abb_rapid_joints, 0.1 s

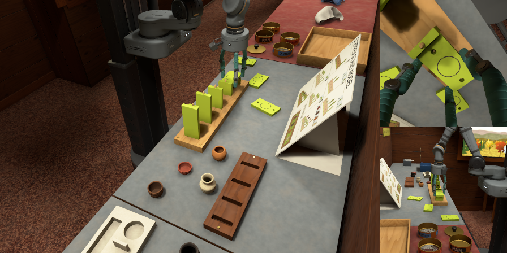R joints -15 33 18 136 -5 30 -119, 455 -35 73, 0 2 -100, -100 -1 0, 78. Torso joints 725. Base. Camera 826 -985 684, -41 64 -65, 87 49 -7
MoveAbsJ [-14.6,32.8,18.4,136.3,-5.1,29.6,-118.6], vmax, fine, tool0;
g_MoveTo 78.0;
Set_torso [725.2];
Set_base [0.0,0.0,0.0];

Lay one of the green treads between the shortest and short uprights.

MoveAbsJ [-14.8,33.0,19.5,136.7,-4.5,27.7,-118.2], vmax, fine, tool0;
g_MoveTo 70.9;
Set_base [0.0,0.1,0.0];
